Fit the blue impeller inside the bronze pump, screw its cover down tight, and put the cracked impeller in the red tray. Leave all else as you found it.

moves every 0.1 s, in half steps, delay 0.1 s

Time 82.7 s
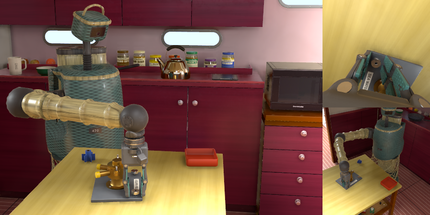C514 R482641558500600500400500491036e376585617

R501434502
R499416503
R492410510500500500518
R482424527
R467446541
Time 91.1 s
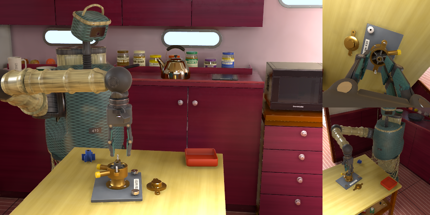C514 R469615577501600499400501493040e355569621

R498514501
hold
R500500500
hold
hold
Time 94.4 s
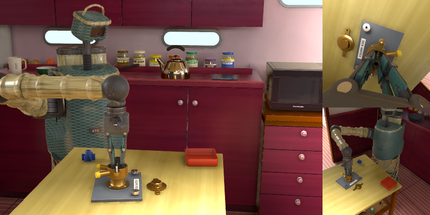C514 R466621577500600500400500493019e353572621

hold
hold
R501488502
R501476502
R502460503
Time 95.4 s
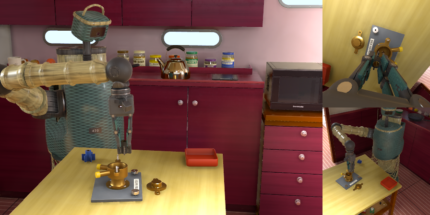C514 R473607583507599492400506493019e355565623

R588484567472500473500
R589486568474498472500
R587486569478498474500
R587488569484500479500
R588496571493500486500e554492505
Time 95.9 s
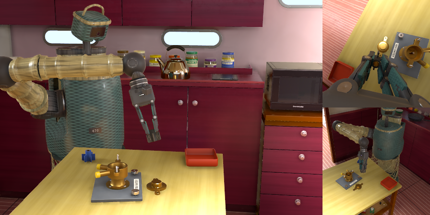C514 R493603599527592472404525489019e358559626

R585500571503498493500
R584506569509498503500
R585506571515498512500
R586510575521500520500
R584514572523500528500
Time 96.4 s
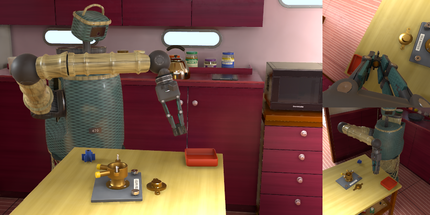C514 R516603618529592475404527489019e379557629

R583516570524500529500
R580518569523500528500
R566532559520500523500
R550550543514500517500
R529568522508500509500
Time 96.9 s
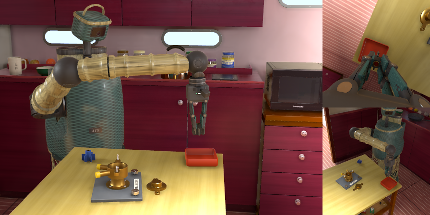C514 R539610637503600497400503493019e414561639

R512578511
R502564503500500500500
R500540500
R500516500
hold
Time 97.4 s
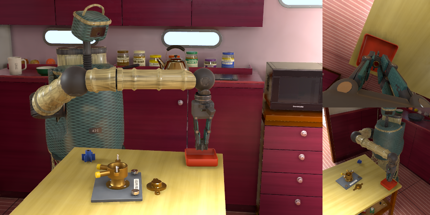C514 R541626639500600500400500493019e421569638

hold
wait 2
R498510501
R497524502
R498538501
R498542501
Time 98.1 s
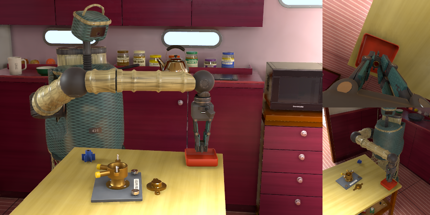C514 R541628639500600499400500493019e420571637

R500534500
R500520500
R500508500
hold
hold
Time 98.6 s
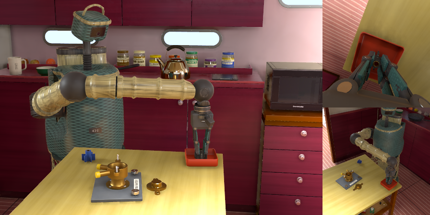C514 R541636639500600499400500493019e420574636

hold
R499500503500500500515
hold
R500498500
hold
R500494500
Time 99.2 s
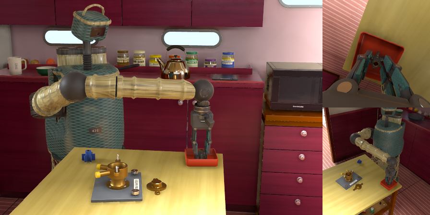C514 R541636640500600500400500493035e420574636

R500484500
R493474500500500500540
R479470502499500498540
R452474501494500492540
R425478499486500483500
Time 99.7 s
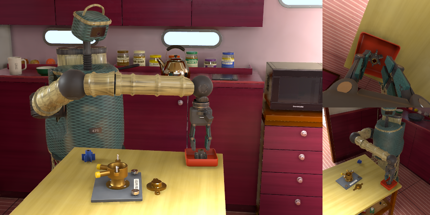C514 R539631640501600499400501493053e418572636

R402482498482500476500
R393484499483500475500
R392488500483500475500
R392488500481500474500
R390490501484500479500
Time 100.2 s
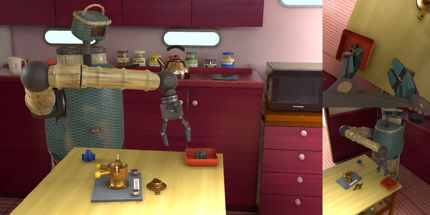C514 R514627639521596484402520491076e384562627

R390490501489500488500
R392494500495500496500
R392498500499500503500
R391502498500502507500
R391506498501502509500e402510508
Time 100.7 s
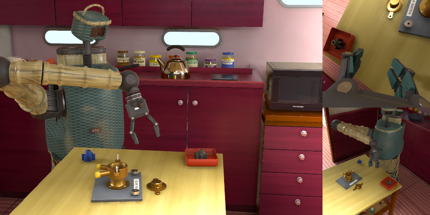C514 R485625640532591475405530488076e350559627

R390508501508500512500
R389512499517500522500
R389512499523500528500
R391512503524500529500
R393512502523502528500
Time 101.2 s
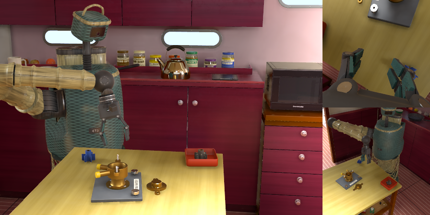C514 R458627639522596481403520491076e325562630

R399510500521502524500e442524510
R419508501517500518500
R445506501511500512500
R471504500507500510500
hold
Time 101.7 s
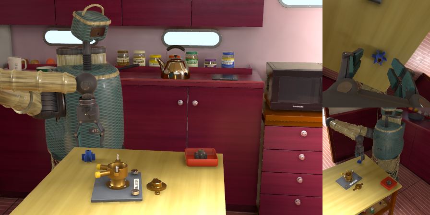C514 R431630640503600498400503493076e309567633

hold
hold
hold
hold
R500508500500500500460
R500518500500500500460
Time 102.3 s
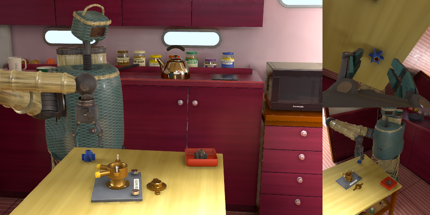C514 R430630640500600500400500493076e309567633

R501528497500500500460
R501532497500500500474
R500526500
R500518500
R500510500
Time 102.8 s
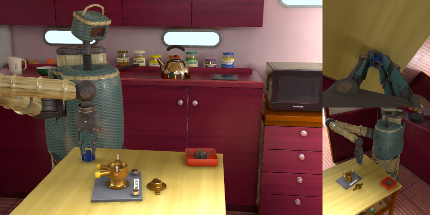C514 R430637639500600500400500493029e310570632

hold
hold
R501498502500500500471
hold
hold
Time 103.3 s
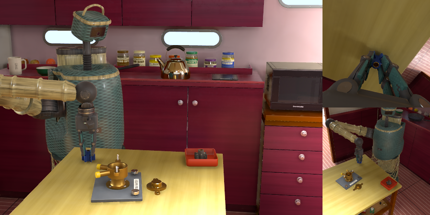C514 R430638639500600500400500493023e310570631

hold
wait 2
R500490500
R500476500
R501452502
R501430502
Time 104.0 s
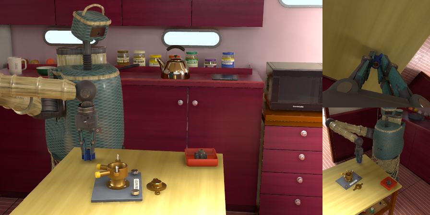C514 R430636639500600500400500493020e309570632

R502410499
R504402495
R512408482495500496500e506470513
R522424464487498492500e508478509
R534446439477500487500e508486504
